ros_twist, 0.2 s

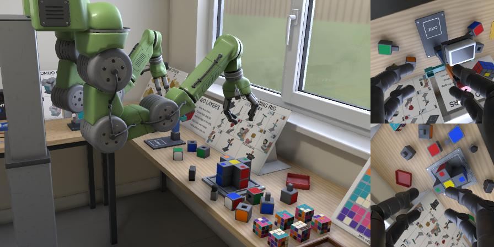R 574 -111 309, 33 6 -94, -84 48 -26, 37, tips 18 -26 146, 18 26 147, -18 26 146, -18 -27 146. L 488 416 289, 29 19 -94, 19 95 25, 54, tips 19 35 146, 18 -35 147, -18 -35 147, -18 35 146. Base. Camera -135 -1143 680, 41 86 -31, 91 -42 3

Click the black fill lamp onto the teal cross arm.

right_twist: {linear: {x: 0.000, y: 0.000, z: 0.000}, angular: {x: 0.00, y: 0.00, z: 0.00}}
right_gripper: {position: 0.037}
right_thumb: {thumb_x: 0.000, thumb_y: 0.000, thumb_z: 0.000}
right_index: {index_x: 0.000, index_y: 0.000, index_z: 0.000}
right_middle: {middle_x: 0.000, middle_y: 0.000, middle_z: 0.000}
right_ring: {ring_x: 0.000, ring_y: 0.000, ring_z: 0.000}
left_twist: {linear: {x: -0.014, y: -0.223, z: -0.077}, angular: {x: -0.29, y: -0.12, z: 0.71}}
left_gripper: {position: 0.055}
left_thumb: {thumb_x: 0.000, thumb_y: 0.000, thumb_z: 0.000}
left_index: {index_x: 0.000, index_y: 0.000, index_z: 0.000}
left_middle: {middle_x: 0.000, middle_y: 0.000, middle_z: 0.000}
left_ring: {ring_x: 0.000, ring_y: 0.000, ring_z: 0.000}
cmd_vel: {linear: {x: 0.000, y: 0.000}, angular: {z: 0.00}}
